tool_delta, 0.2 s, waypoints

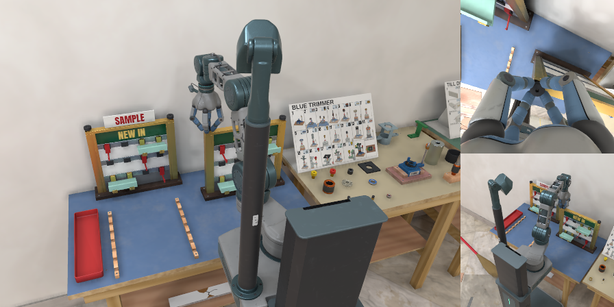R -78 750 1323, 1 100 0, 100 -1 -7, 21, tips 0 -20 156, 21 0 156, 0 20 157, -19 0 156. Base. Camera 1096, 1 55 83, 100 -2 0

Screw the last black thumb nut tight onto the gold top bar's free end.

R500499499501501555485t500504499i492500497m500492497r507500497 B500500500
